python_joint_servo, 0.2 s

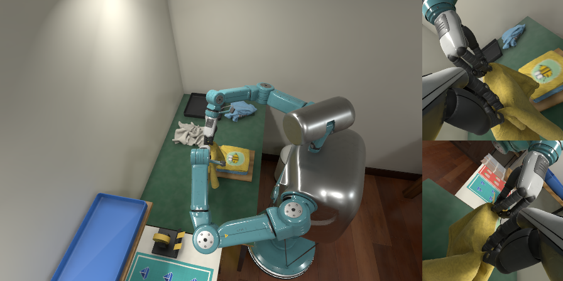R joints 92 24 -69 82 104 -77 -35, 509 -29 285, 0 0 -100, -3 100 0, 0, tips 14 44 123, 22 55 125, 4 55 125. L joints 80 37 -55 109 82 -80 3, 477 89 285, 0 0 -100, -46 89 0, 0, tips 15 -41 123, 23 -55 124, 5 -56 124. Torso joints 298. Base. Camera 164 594 1195, 30 -54 -78, -90 -43 -5
right.servo_j([1.611, 0.419, -1.211, 1.429, 1.808, -1.339, -0.617])
right.gripper.move(0.000)
right.move_thumb(0.014, 0.044, 0.123)
right.move_index(0.022, 0.055, 0.125)
right.move_middle(0.004, 0.055, 0.125)
left.servo_j([1.403, 0.654, -0.967, 1.906, 1.427, -1.393, 0.059])
left.gripper.move(0.000)
left.move_thumb(0.015, -0.041, 0.123)
left.move_index(0.023, -0.055, 0.124)
left.move_middle(0.005, -0.056, 0.124)
torso.move(0.298)
base.move(0.000, 0.000, 0.000)

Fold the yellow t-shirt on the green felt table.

right.servo_j([1.617, 0.460, -1.216, 1.405, 1.835, -1.354, -0.672])
right.move_thumb(0.020, 0.073, 0.107)
right.move_index(0.019, 0.033, 0.114)
right.move_middle(0.005, 0.045, 0.120)
left.servo_j([1.421, 0.583, -0.991, 1.857, 1.383, -1.385, 0.083])
left.move_thumb(0.019, -0.073, 0.106)
left.move_index(0.020, -0.035, 0.115)
left.move_middle(0.005, -0.047, 0.120)
